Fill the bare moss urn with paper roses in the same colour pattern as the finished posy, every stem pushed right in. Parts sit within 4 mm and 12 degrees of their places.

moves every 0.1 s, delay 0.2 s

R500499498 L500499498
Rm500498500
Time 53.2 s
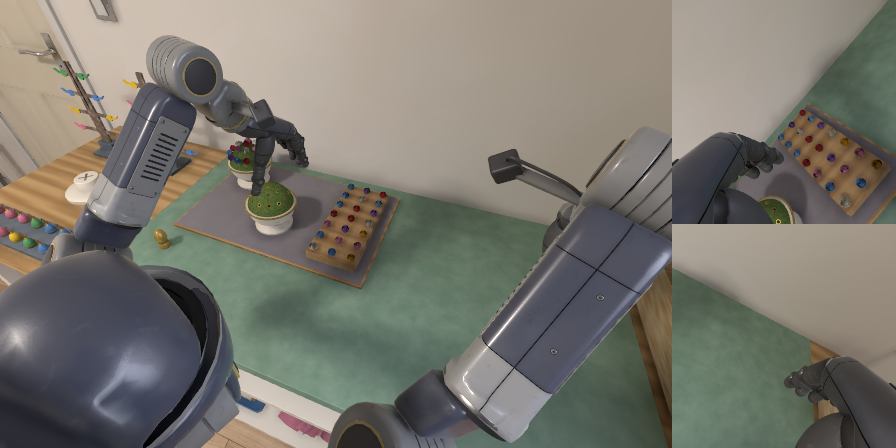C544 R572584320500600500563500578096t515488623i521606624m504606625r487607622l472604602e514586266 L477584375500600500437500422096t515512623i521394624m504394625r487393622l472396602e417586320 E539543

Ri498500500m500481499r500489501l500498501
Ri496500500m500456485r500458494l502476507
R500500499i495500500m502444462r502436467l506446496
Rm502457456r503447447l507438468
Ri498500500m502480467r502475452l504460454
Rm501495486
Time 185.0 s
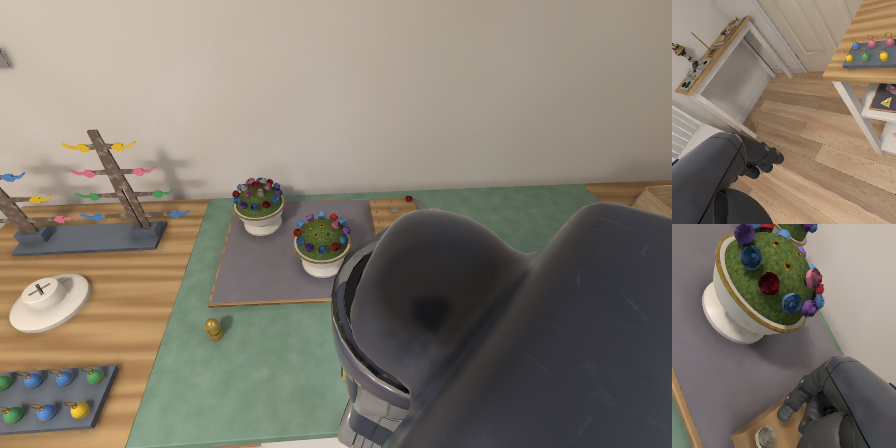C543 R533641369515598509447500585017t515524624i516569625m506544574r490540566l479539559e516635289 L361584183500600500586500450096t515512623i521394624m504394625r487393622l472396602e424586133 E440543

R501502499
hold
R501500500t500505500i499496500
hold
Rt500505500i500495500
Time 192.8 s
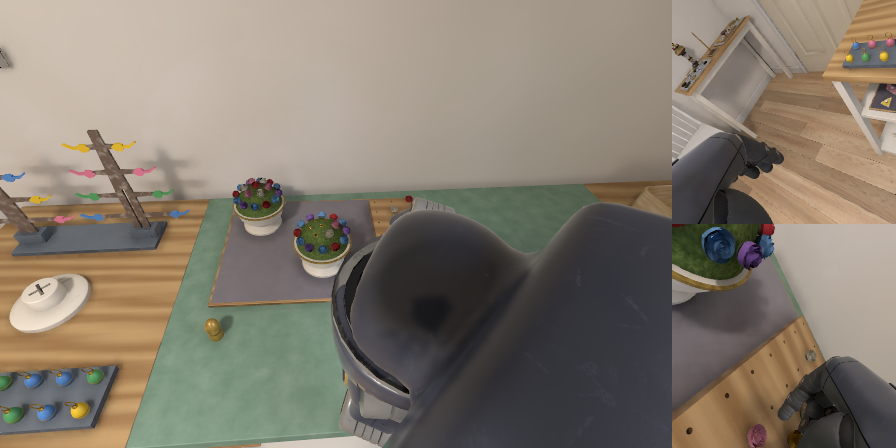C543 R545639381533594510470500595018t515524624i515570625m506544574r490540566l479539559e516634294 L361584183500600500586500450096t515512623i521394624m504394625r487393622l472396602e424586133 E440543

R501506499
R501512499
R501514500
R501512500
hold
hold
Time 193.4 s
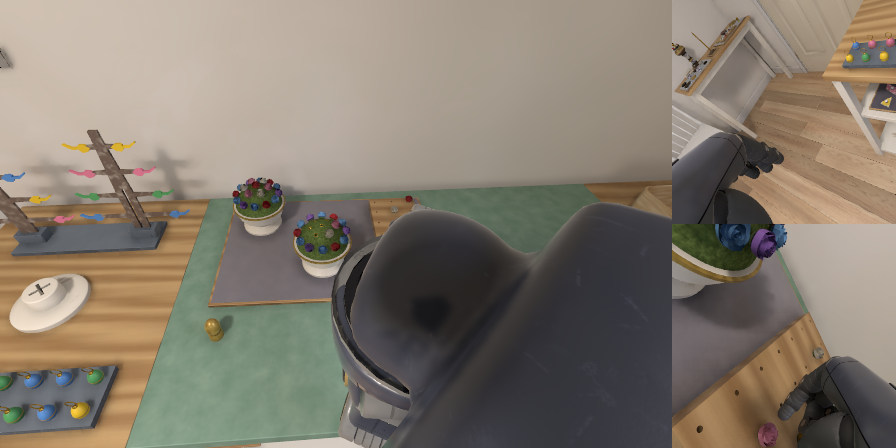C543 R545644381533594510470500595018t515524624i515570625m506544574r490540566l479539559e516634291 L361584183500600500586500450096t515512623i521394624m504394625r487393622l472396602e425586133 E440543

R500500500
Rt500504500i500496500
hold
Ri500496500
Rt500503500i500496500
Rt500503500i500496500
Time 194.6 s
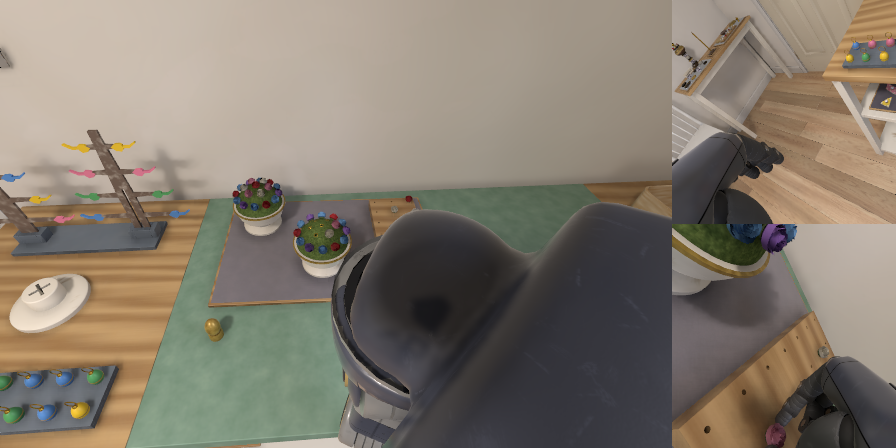C543 R545645381533594510470500595009t515530624i515563626m506544574r490540566l479539559e516635290 L361584183500600500586500450096t515512623i521394624m504394625r487393622l472396602e425586133 E440543

R501483499
R499477499501501500500m500500499r500501499l500500499
R495471498502501499500
R485469496504500498500
R472469493506500497500
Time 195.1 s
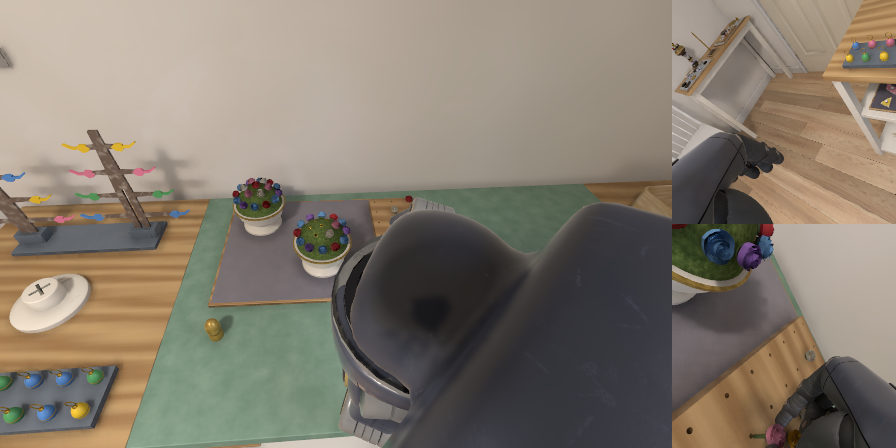C543 R545637381533594511470499596008t515530624i515562625m507544571r490540563l479539557e516634294 L361584183500600500586500450096t515512623i521394624m504394625r487393622l472396602e424586133 E440543

R463471491508500496500
R460473490508500496500
R459476490508500496500
R457479491508500496500
R456481491508500496500
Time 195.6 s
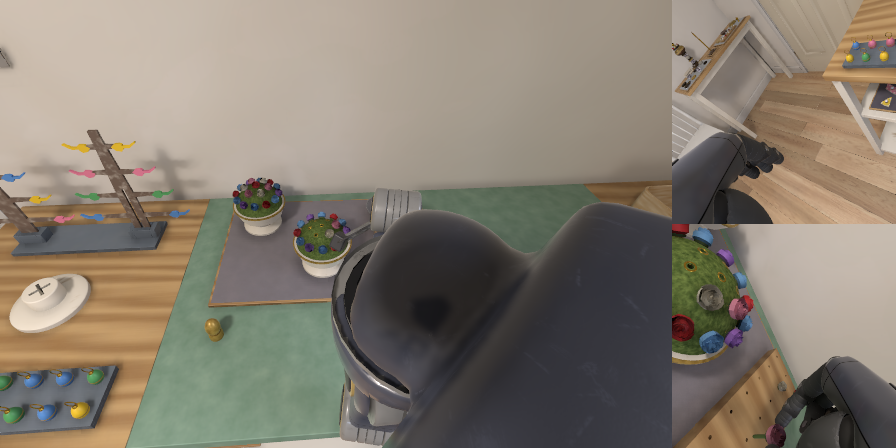C543 R529621378539590522470490595008t515530624i515562625m507544571r490541563l479539557e515634293 L361584183500600500586500450096t515512623i521394624m504394625r487393622l472396602e425586133 E440543

R455483491508500496500
R454487492509500496500
R453491493509500496500
R457499495508500496500
R462508499507500496500
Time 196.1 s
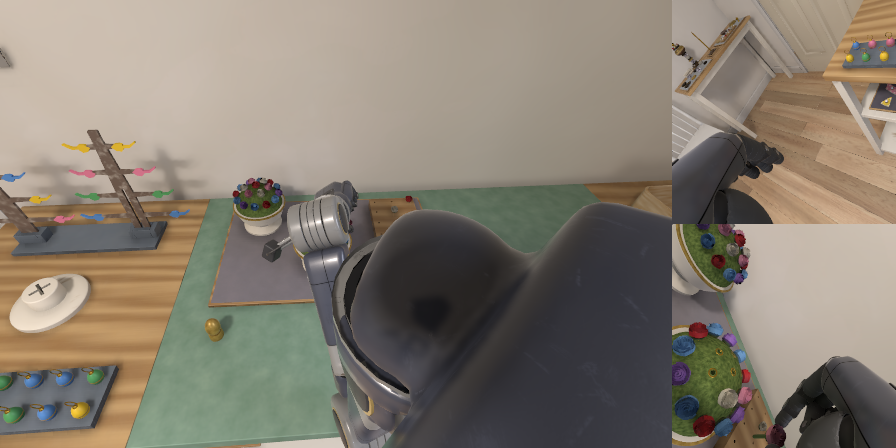C543 R507612374545583534469479593007t515530624i515562625m507544571r490541563l479539557e513634291 L361584183500600500586500450096t515512623i521394624m504394625r487393622l472396602e425586133 E440543

R475514503505500497500
R492516505503499498500
R501513505
hold
hold
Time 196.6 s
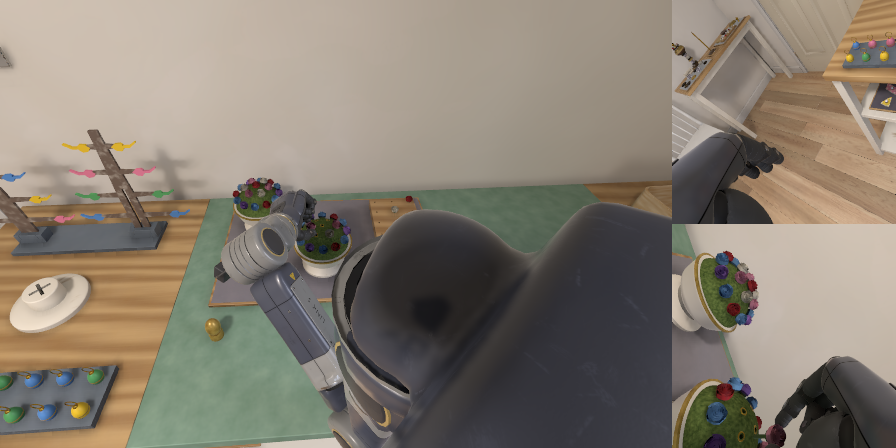C543 R488615373551574544467469589007t515531624i515562625m507544571r490541563l479539557e514635288 L361584183500600500586500450096t515512623i521394624m504394625r487393622l472396602e425586133 E440543

hold
R502501501
R502503502
R503506503
R503508503
R504510504
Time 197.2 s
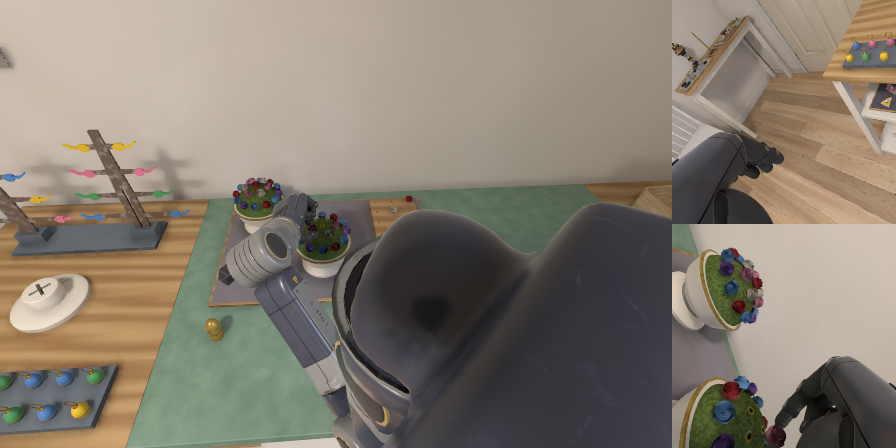C543 R489617375551574545466469589007t515531624i515562625m507544571r490541563l479539557e515635287 L361584183500600500586500450096t515512623i521394624m504394625r487393622l472396602e425586133 E440543

R504511505
R503509504
R503507503
hold
hold
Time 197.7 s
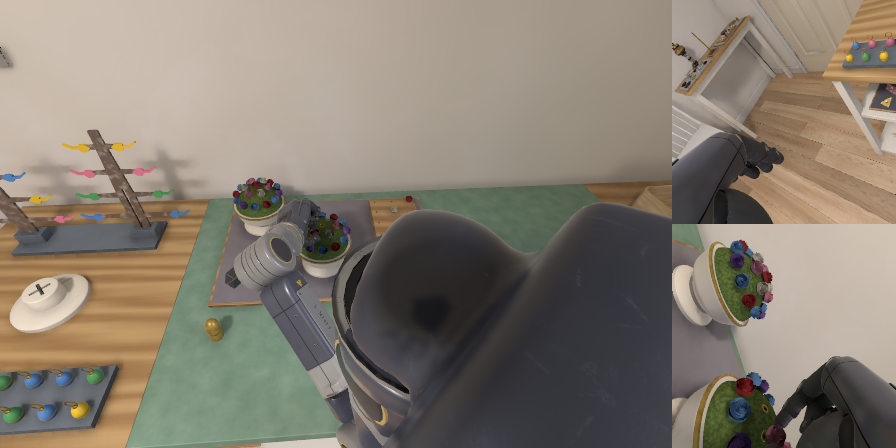C543 R490622377551574545466469589007t515531624i515561625m507544571r490541563l479539557e517635284 L361584183500600500586500450096t515512623i521394624m504394625r487393622l472396602e425586133 E440543

R501500500
hold
hold
Rt501502500i500499500
Rt500501500
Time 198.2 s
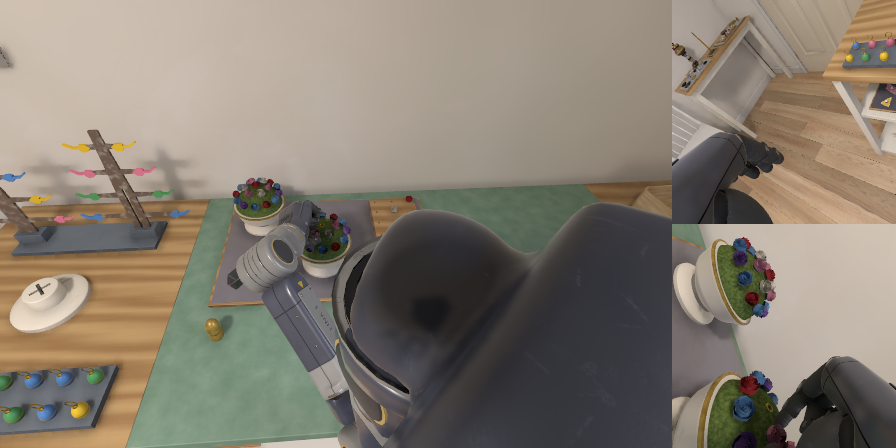C543 R490623377551574545466469589007t515531624i515561625m507544571r490541563l479539557e517635283 L361584183500600500586500450096t515512623i521394624m504394625r487393622l472396602e425586133 E440543

Rt500499500i500501500
Rt500497500i500502500
Rt500496500i500504500
hold
Ri500504500m500500501r500500501l500500501
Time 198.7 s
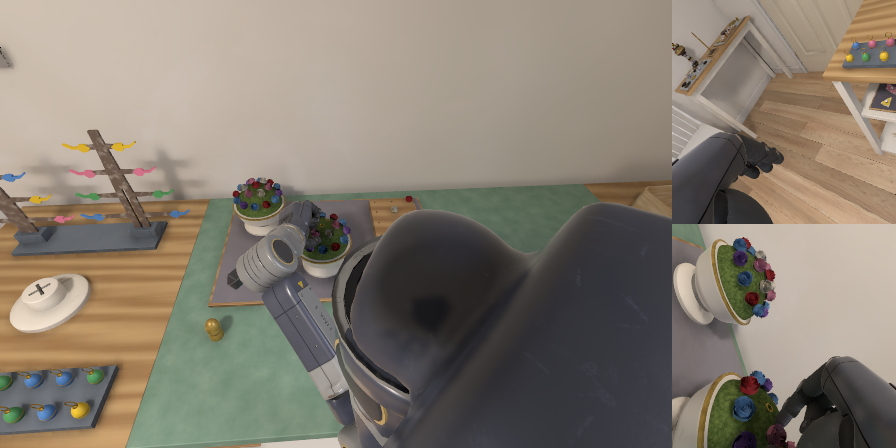C543 R490623377551574545466469589009t515529624i516563625m507544571r490541563l479539557e517635283 L361584183500600500586500450096t515512623i521394624m504394625r487393622l472396602e425586133 E440543

Rt500499500m500500502r500500502l500500502
R501499500t500499500
R500495498i499502500m500500502r500500502
R499491497l501500501
R500485496500501501500r500499501
R503480498499503502500t500497500i500502500r500499501
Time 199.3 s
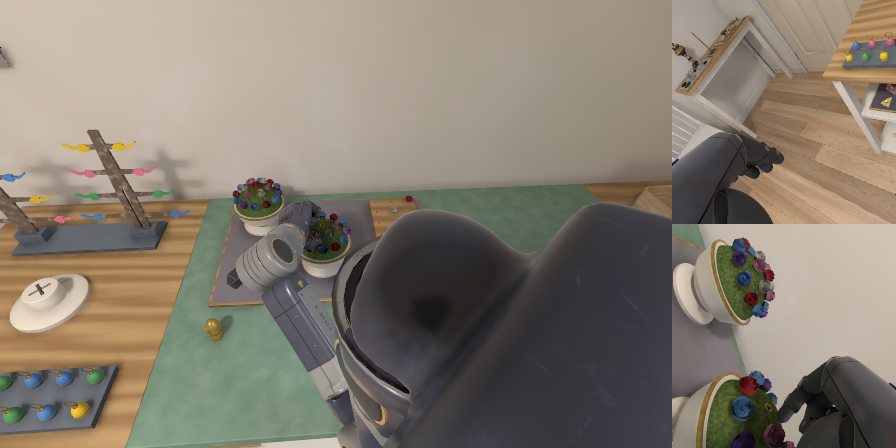C543 R490622377551574545466469589015t515526624i515567625m507544573r490541565l478539558e517635284 L361584183500600500586500450096t515512623i521394624m504394625r487393622l472396602e425586133 E440543

R516482511497506505500
R531488527495508507500e489496530
R539494536494509509500
R541499538494510509500
R541503537494510509500
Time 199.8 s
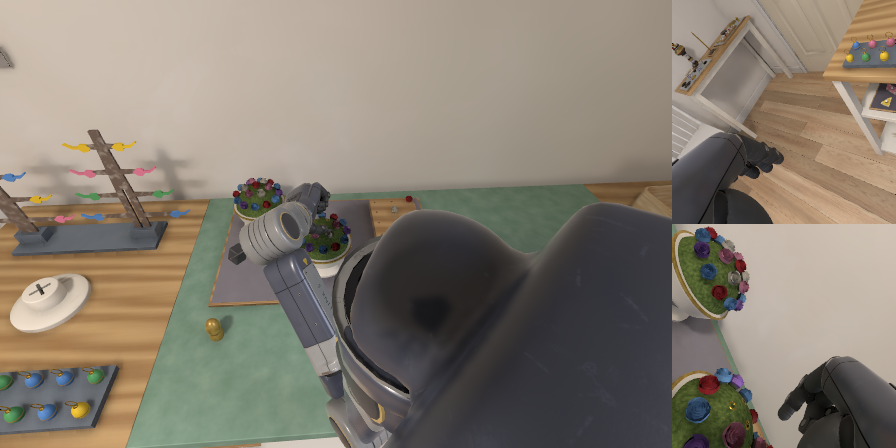C543 R494614379549577540474470592018t515524624i515570625m507544574r490540566l479539559e512634294 L361584183500600500586500450096t515512623i521394624m504394625r487393622l472396602e425586133 E440543

R540506537494511509500
R540509537495511509500
R540511537495510509500
R539515536494510509500
R538518536494510509500
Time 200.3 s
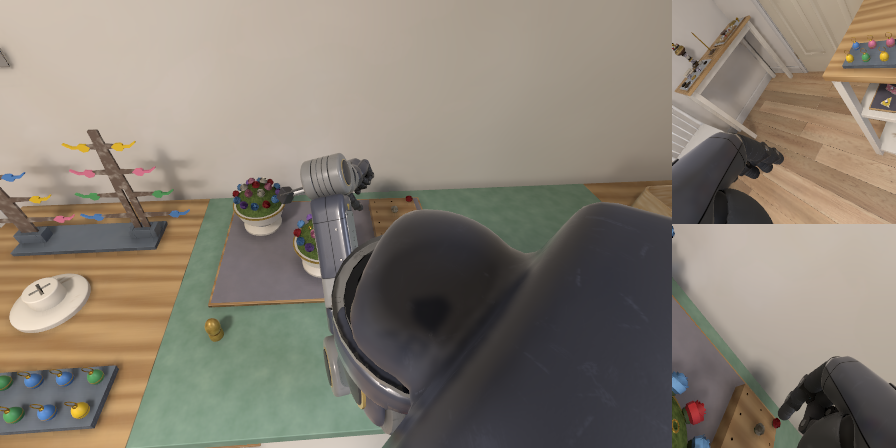C543 R517616400540590519499480598019t515523624i515570625m507544574r490540566l479539559e509629311 L361584183500600500586500450096t515512623i521394624m504394625r487393622l472396602e425586133 E440543

R537521535495511509500
R535524533495511509500
R531528528495510509500
R525530523496508508500
R515527514498506505500
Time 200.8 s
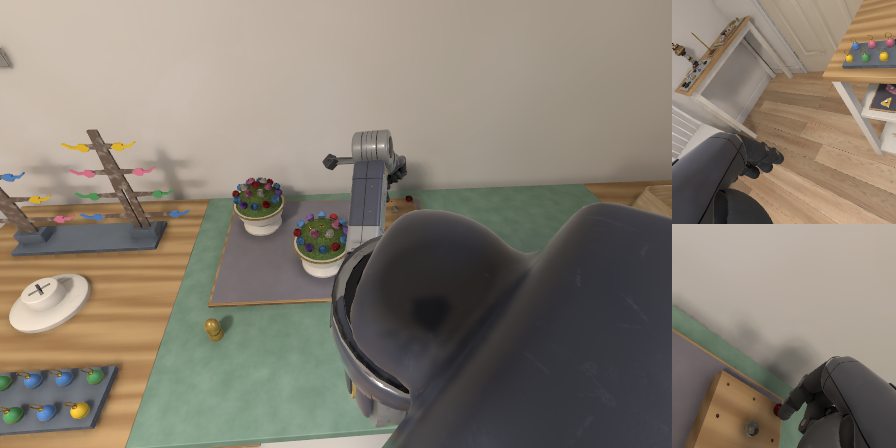C544 R537627418525597502521493598019t515523624i515570625m507544574r490540566l479539559e512619327 L361584183500600500586500450096t515512623i521394624m504394625r487393622l472396602e425586132 E440543

R507522505499504502500
R502512501
hold
R500500499500500500500
hold
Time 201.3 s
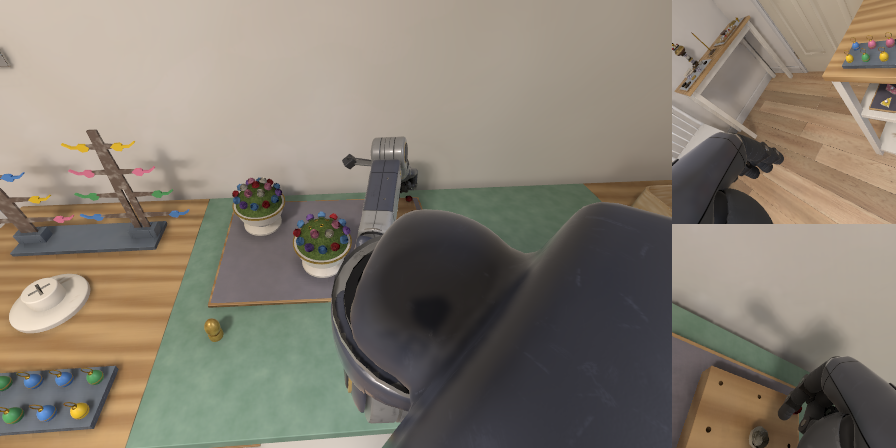C544 R544639425516598494530500595019t515523624i515570625m507544574r490540566l479539559e514616331 L361584183500600500586500450096t515512623i521394624m504394625r487393622l472396602e424586132 E440543

R500501499
R500506499
R500512499
R500514499
R500511499
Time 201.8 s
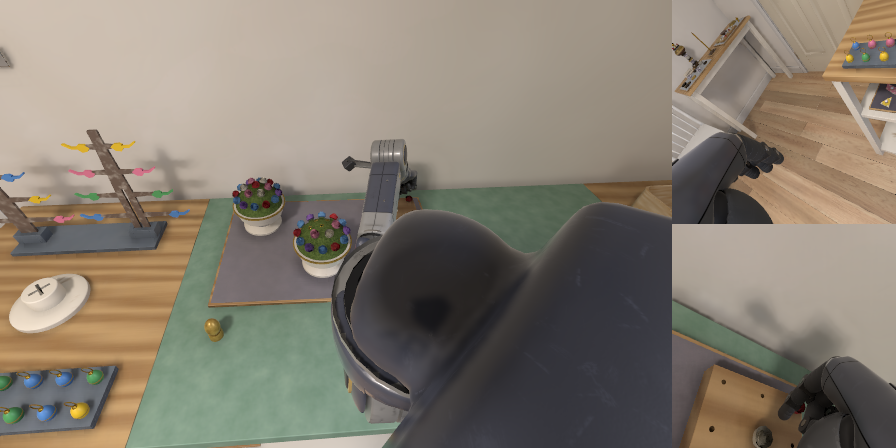C544 R543641425516598495530500595019t515523624i515570625m507544574r490540566l479539559e514616331 L361584183500600500586500450096t515512623i521394624m504394625r487393622l472396602e425586132 E440543

R501506500
R501502500
hold
Rt501503500i500497500
Rt501504500i500496500
hold
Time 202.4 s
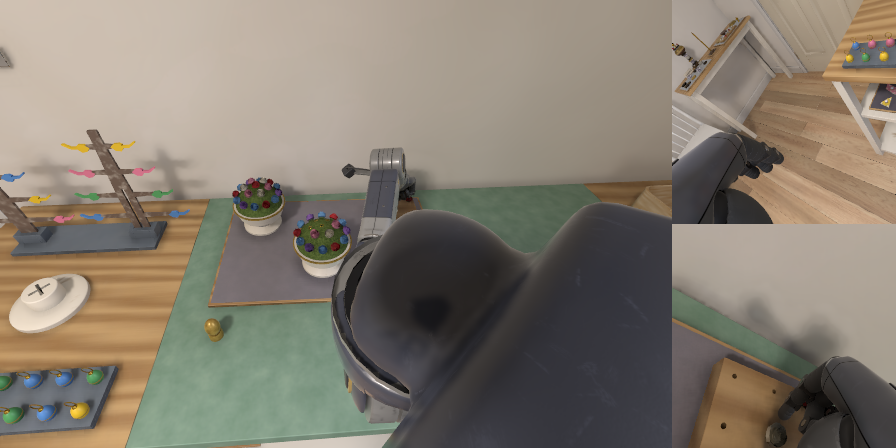C544 R543645425516598495531500595019t515523624i515570625m507544574r490540566l479539559e514617330 L361584183500600500586500450096t515512623i521394624m504394625r487393622l472396602e425586132 E440543

Rt500503500i500496500
Rt500503500i500496500
Ri500496500
Rt500503500i500496500
hold
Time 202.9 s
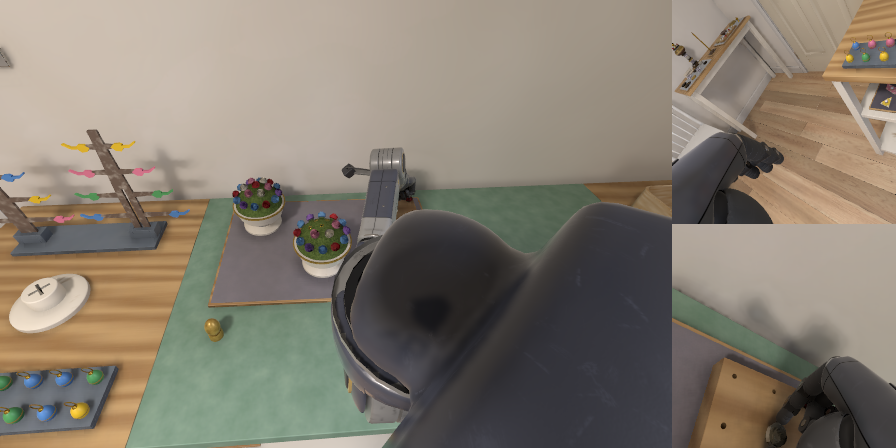C544 R543645425517598495530500595011t515528624i515564625m507544574r490540566l479539559e514617330 L361584183500600500586500450096t515512623i521394624m504394625r487393622l472396602e425586132 E440543

Rt500499500i500499500
Rt500501500i501498499m500499499r500500499l500500499
R500499499m500499498r500501498
R500495499t500503499i500497499l500500498
R501490499t500503500m500500498r500501498
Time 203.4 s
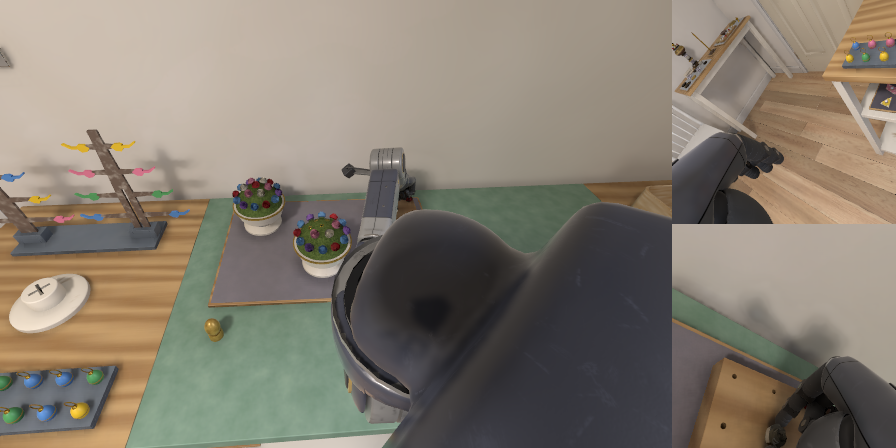C544 R543645425517598495531500595009t515529624i516562625m507544573r490540566l479539559e514617330 L361584183500600500586500450096t515512623i521394624m504394625r487393622l472396602e425586132 E440543

R501485500
R500480499t500502500l500500499
R498472498500500499500m500500499r500500499
R494467496500500497500
R483466489500500495500
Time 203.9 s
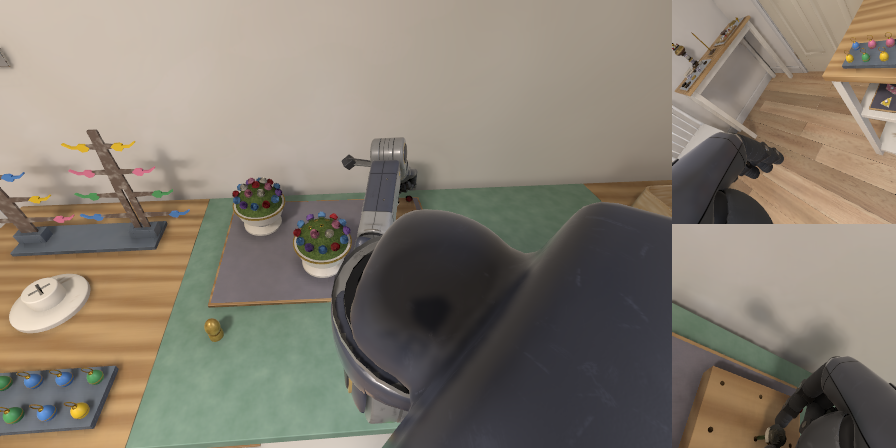C544 R543639425516598495531500595008t515530624i515562625m507544571r490541563l479539557e514616331 L361584183500600500586500450096t515512623i521394624m504394625r487393622l472396602e425586132 E440543

R471469481500500493500
R463474476500500492500
R460479474500500492500
R460483473500500492500
R459486472500500492500e489507489
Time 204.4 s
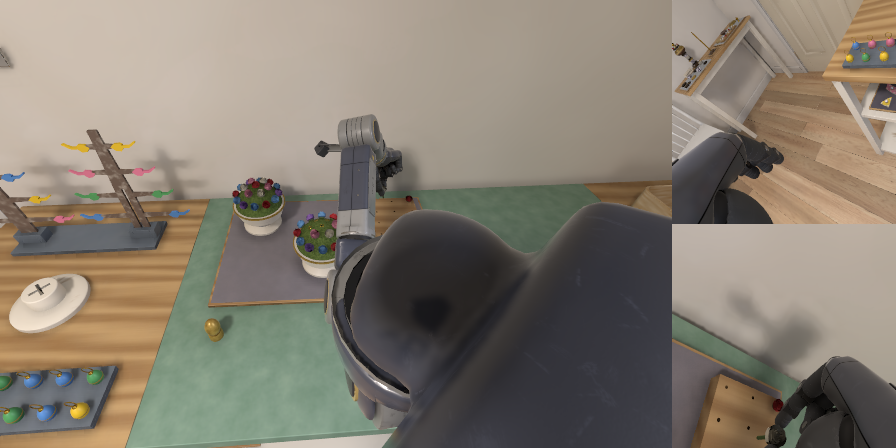C544 R532623418526596495530496595008t515530624i515561625m507544570r491541563l479539557e509616331 L361584183500600500586500450096t515512623i521394624m504394625r487393622l472396602e425586132 E440543

R458488472500500492500
R458490472500500492500
R457491472500500492500
R457493472499500492500
R457495472499500492500
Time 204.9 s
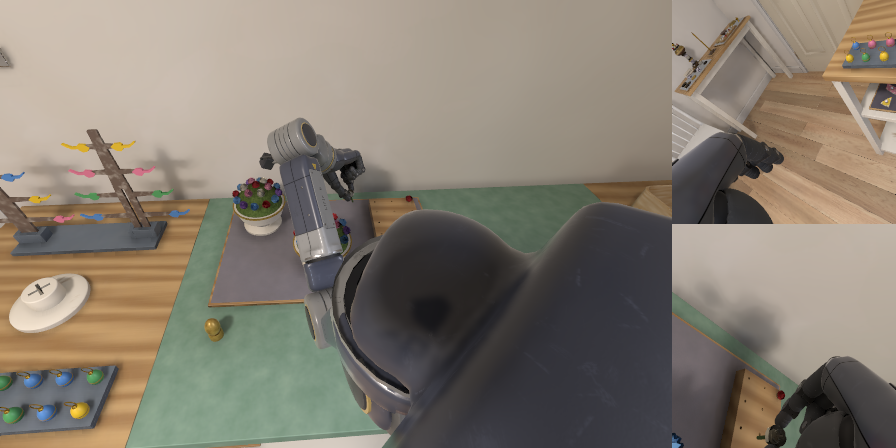C544 R508614402542591497529490595008t515530624i515561625m507544570r491541563l479539557e502620324 L361584183500600500586500450096t515512623i521394624m504394625r487393622l472396602e425586132 E440543

R459496472500500492500
R462499473500501492500e476500485
R468503476500501493500e474501480
R481509484500500496500e483503481
R495512492500500498500e493505485
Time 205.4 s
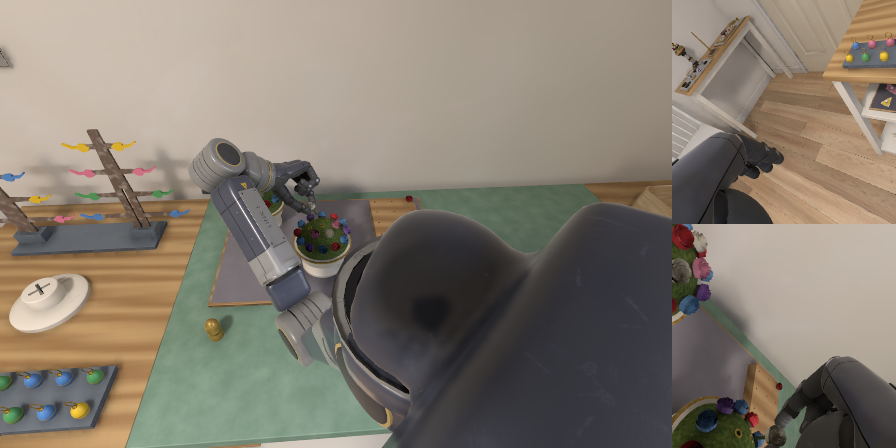C544 R486612387556583497527485595008t515530624i515561625m507544570r491541563l479539556e492620319 L361584183500600500586500450096t515512623i521394624m504394625r487393622l472396602e425586132 E440543

R502509498e498503491
R502504500499500500500
hold
R501499500
hold
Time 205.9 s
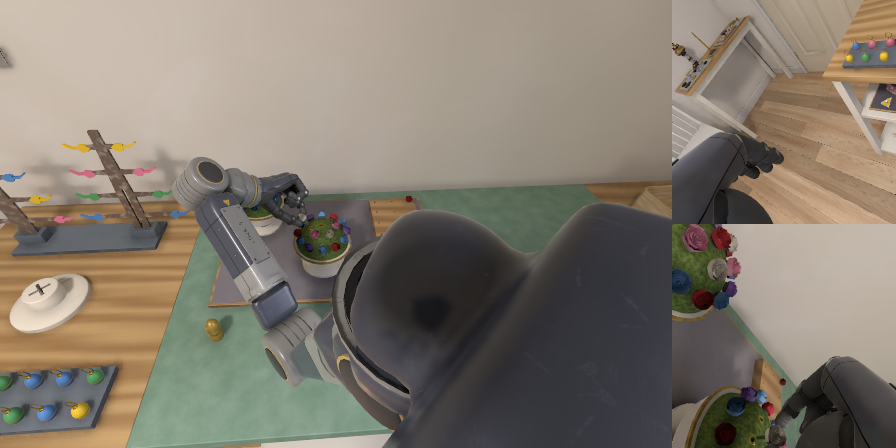C543 R482616384558581496527485595008t515530624i515561625m507544570r491541563l479539556e487622312 L361584183500600500586500450096t515512623i521394624m504394625r487393622l472396602e425586132 E440543

R502501500
R503503499
R504506499
R505508500
R506510501
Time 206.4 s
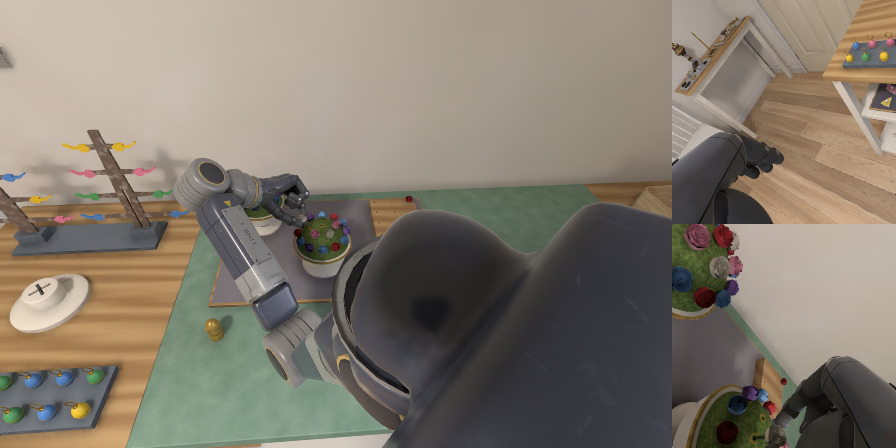C543 R483617384558581496527485595008t515530624i515561625m507544570r491541563l479539556e488622312 L361584183500600500586500450096t515512623i521394624m504394625r487393622l472396602e425586133 E440543

R507511501
R506509501
R504507500t499502499
hold
R502501500
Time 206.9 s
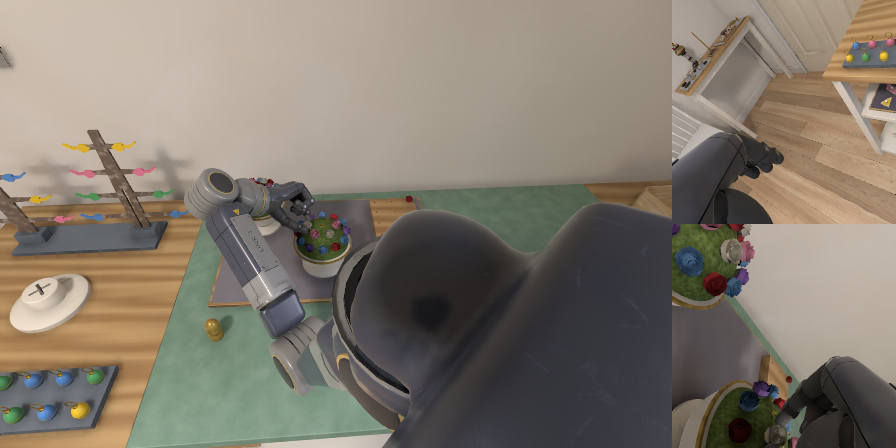C543 R486622384558581496527485595008t515530624i515561625m507544570r491541563l479539556e491624310 L361584183500600500586500450096t515512623i521394624m504394625r487393622l472396602e425586132 E440543

Rt500502500
hold
Ri500499500
Rt500501500
Rt500499500i500501500
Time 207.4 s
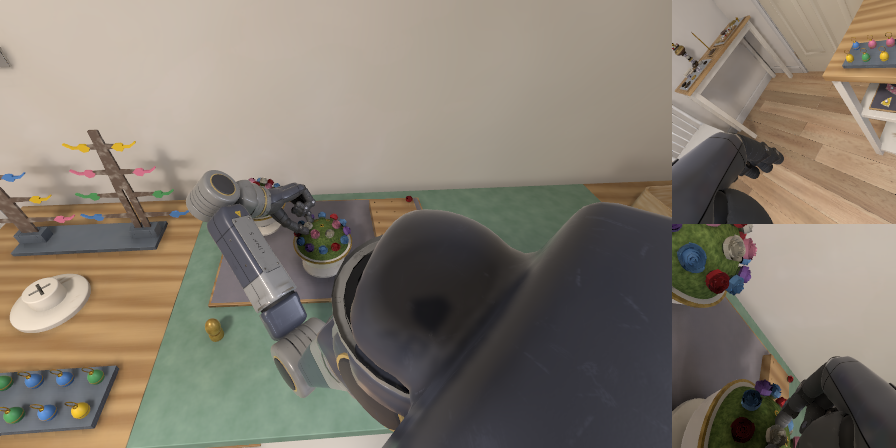C543 R486623384558581496527485595007t515530624i515561625m507544570r491541563l479539556e491625309 L361584183500600500586500450096t515512623i521394624m504394625r487393622l472396602e425586133 E440543

Rt500497500i500502500
Rt500496500i500504500
hold
Ri499504500m500500502r500500501l500500501
Rr500500502l500500502
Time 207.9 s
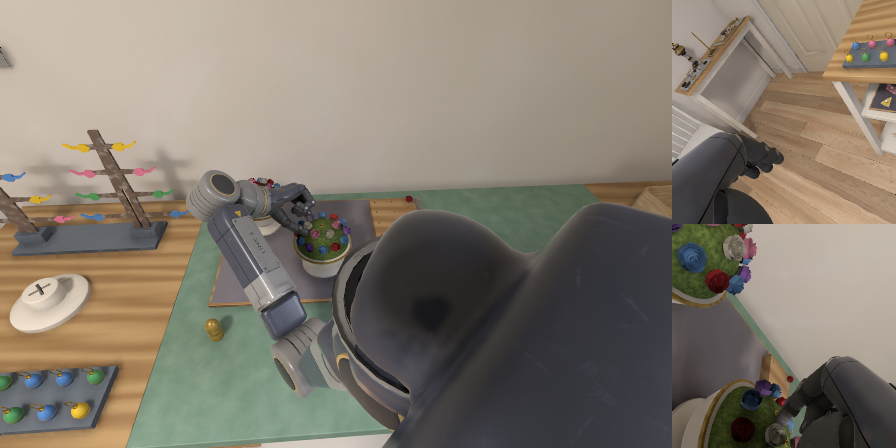C543 R486623384558581496527485595011t514527624i516564625m507544570r491541563l479539556e491625309 L361584183500600500586500450096t515512623i521394624m504394625r487393622l472396602e425586133 E440543

R500499500i500502500
R499495500t500499500m499500502r499500502l500500502
R497490500i500501500
R496484499501500501500
R500480499501501502500t501498500i500502500m500500501
R520482499500503504500
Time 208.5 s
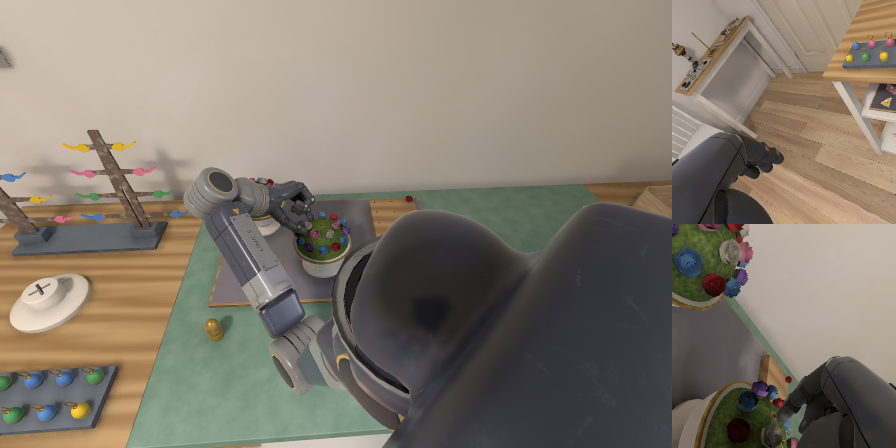C543 R485621384558581496527485595014t514526624i515567625m506543573r490541565l478539559e490624310 L361584183500600500586500450096t515512623i521394624m504394625r487393622l472396602e425586132 E440543

R542488499500505507500r500499501
R554495499501506508500t500499500
R556499499501506508500
R556504499501506508500
R555507500501507508500
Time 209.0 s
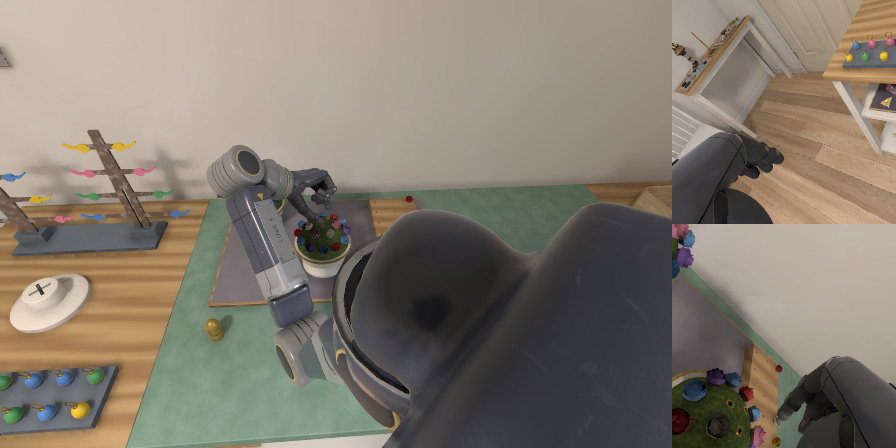C543 R495614383551586494533486593017t515524624i516569625m506543574r490540566l478539559e493624312 L361585183500600500586500450096t515512623i521394624m504394625r487393622l472396602e425586133 E440543

R554509499501507508500
R554512499501506508500
R554515499502506508500
R553517499501506508500
R551520499501506508500
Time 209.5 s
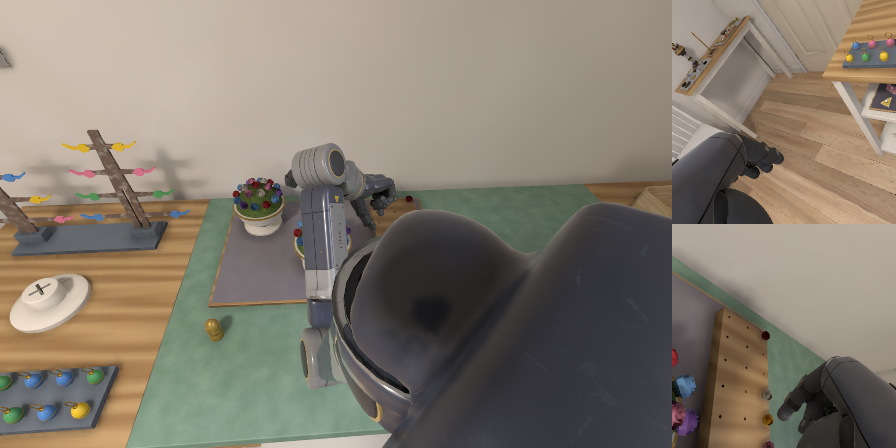C543 R524617383536593491546491588018t515524624i516569625m506543574r490540566l478539559e501627311 L361584183500600500586500450096t515512623i521394624m504394625r487393622l472396602e425586133 E440543

R548525499501507508500
R542528499501506507500
R534529499502505506500
R521527499501504505500
R510521499501502503500
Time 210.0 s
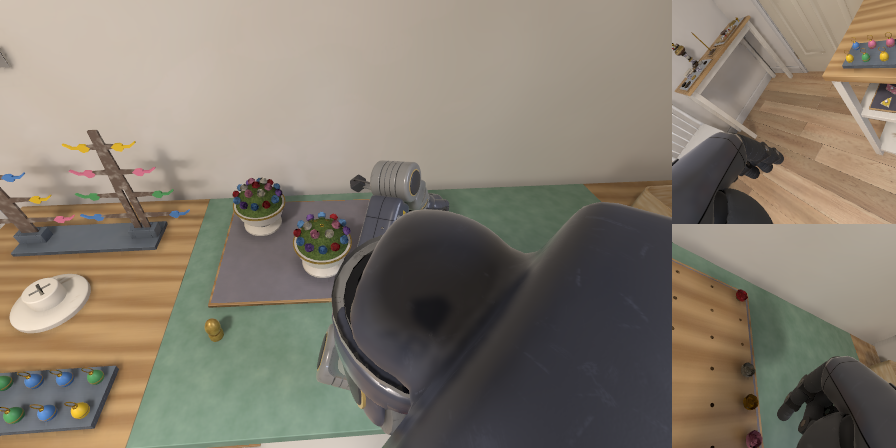C543 R552630382519598489558498582018t515524624i516569625m506543574r490540566l478539559e507629310 L361584183500600500586500450096t515512623i521394624m504394625r487393622l472396602e425586133 E440543

R503511499
R501503500
hold
hold
R500506500500501500500
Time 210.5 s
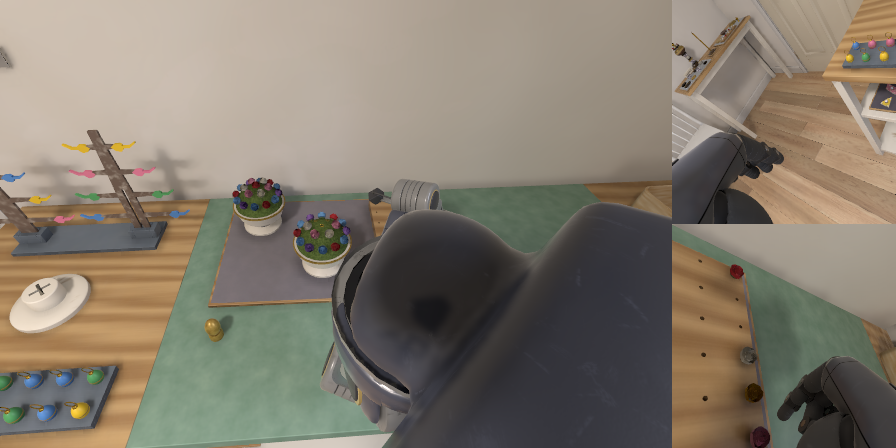C543 R558639382514599490561500579018t515524624i516569625m506543574r490540566l478539559e509630307 L361584183500600500586500450096t515512623i521394624m504394625r487393622l472396602e425586133 E440543

R500513500
R501515500
R501512500
R501506500
R500502499
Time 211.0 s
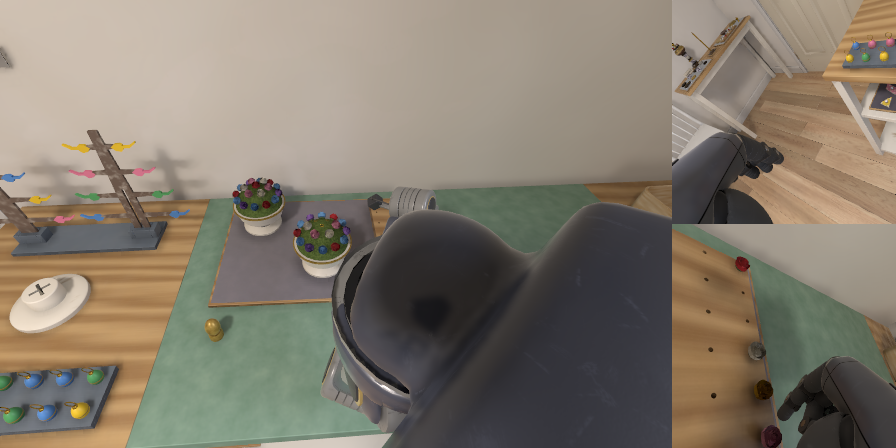C543 R558644382514598490561500579018t515524624i516569625m506543574r490540566l478539559e509631304 L361584183500600500586500450096t515512623i521394624m504394625r487393622l472396602e425586133 E440543

hold
Rt500505500i500496500
R501500500
hold
Rt500504500i500496500
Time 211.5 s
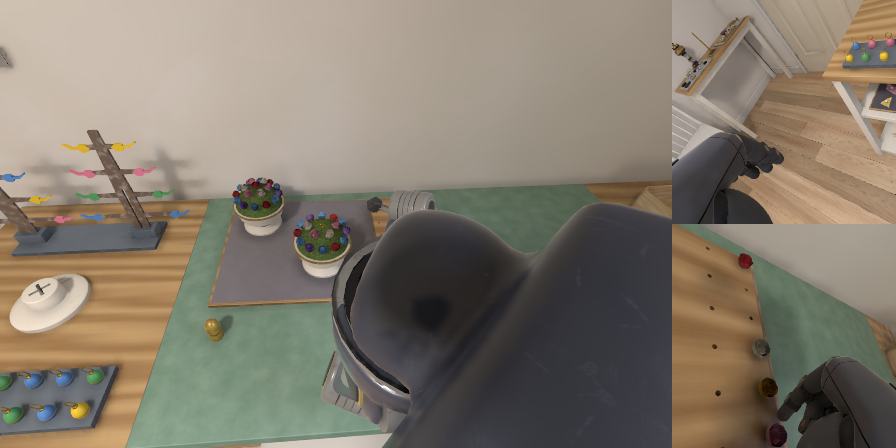C543 R558645382514598490561500579015t515526624i516568625m506543574r490540566l478539559e509631303 L361584183500600500586500450096t515512623i521394624m504394625r487393622l472396602e425586133 E440543

Rt500504500i500496500
Rt500501500i500498500
Rt500502499i500498499m500500499r500501499l501500499
Rm500500498r500501498
R501497500t500503499i500497499m500500497r500500497l501500498
R501493500i500498500m500500497r500500497l500500498
